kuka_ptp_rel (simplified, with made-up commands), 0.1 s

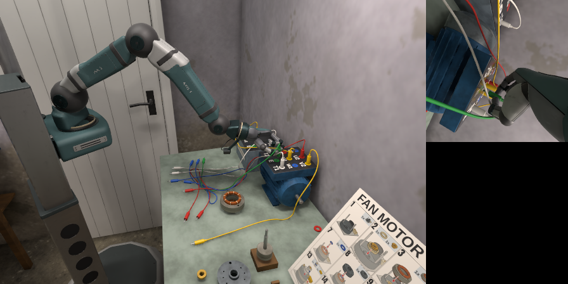R joints 47 53 94 -40 -77, 541 -559 197, 7 -93 -36, 100 7 0, 0, tips 18 37 106, 19 58 108, 6 45 63. Torso joints 754. Base. Camera -112 -967 657, 56 67 -49, 75 -66 -3

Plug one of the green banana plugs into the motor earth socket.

PTP_REL {A1 -0.01, A2 0.03, A3 0.27, A4 -0.30, A5 0.00}
GRIP(0.4)
